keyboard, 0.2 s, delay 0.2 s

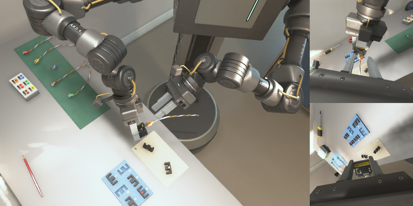R 0 819 347, 25 87 -44, -19 48 86, 44. L 70 766 399, -71 54 -46, -19 48 86, 36. Camera 1855, 7 87 49, 100 -8 0

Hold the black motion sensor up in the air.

R> x10 L> f2 s1
